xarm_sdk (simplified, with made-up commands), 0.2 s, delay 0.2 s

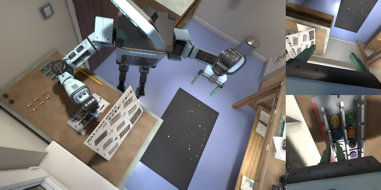R 488 -288 908, 1 -1 -100, -54 -84 1, 18. L 403 325 1279, 29 -17 -94, 51 86 0, 110. Base. Camera 782 -131 1974, -40 16 -90, -1 98 18
right.set_servo_cartesian([488.3, -288.3, 907.6, 179.6, -0.8, -33.0])
right.set_gripper_position(136)
left.set_servo_cartesian([402.6, 324.8, 1279.0, 179.8, 19.5, 149.4])
left.set_gripper_position(850)
base.move(0.0, 0.0, 0.0)

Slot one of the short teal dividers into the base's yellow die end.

right.set_servo_cartesian([433.3, -342.1, 932.3, 179.7, -0.3, -32.9])
right.set_gripper_position(275)
left.set_servo_cartesian([402.4, 324.8, 1279.1, 179.8, 19.6, 149.4])
base.move(-0.2, 0.1, 0.0)
